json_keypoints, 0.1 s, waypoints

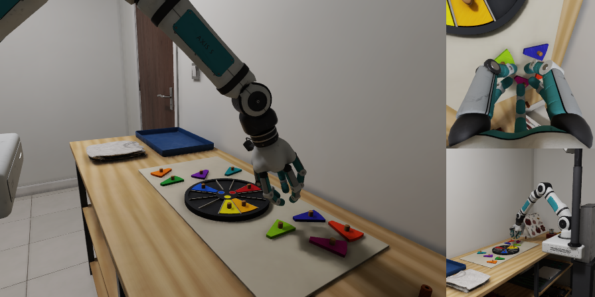R 701 -196 99, 40 -12 -91, 44 -84 30, 31, tips 0 -24 147, 23 -7 147, 14 19 147, -14 19 147, -23 -7 147. Base. Camera 244 -625 386, 52 81 -28, 85 -53 3
{"arm": {"points": [653.3, -182.0, 208.3, 689.4, -174.7, 91.2, 712.2, -217.9, 106.7], "thumb": [0.0, -23.7, 146.6], "index": [22.8, -7.4, 146.8], "middle": [13.9, 19.2, 146.8], "ring": [-13.6, 19.0, 146.7], "little": [-22.8, -7.2, 147.0]}, "base": [0.0, 0.0, 0.000]}

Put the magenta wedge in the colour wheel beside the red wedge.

{"arm": {"points": [704.1, -269.4, 204.7, 715.6, -259.2, 82.9, 744.5, -301.3, 93.2], "index": [22.9, -7.4, 146.8], "middle": [14.7, 19.7, 147.0], "ring": [-13.7, 19.1, 146.6], "little": [-23.0, -7.2, 146.9]}, "base": [0.8, 0.5, -0.001]}
